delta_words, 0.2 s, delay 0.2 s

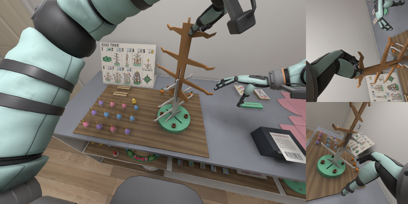R 287 287 287, -33 94 -1, -63 -21 75, 81, tips 13 -10 103, 20 89 104, 6 90 105. L 106 76 321, -40 73 55, -79 3 -61, 1, tips 14 -33 105, 21 -46 106, 6 -47 105. Base. Head 10 41. Camera 518, -2 74 67, 100 2 0

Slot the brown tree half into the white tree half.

R right 0 tipaway 0t500500500m499500500 L right 1 down 39 near 1 tipnear 1 close 1t503483493i497509497m499507496 B500500500
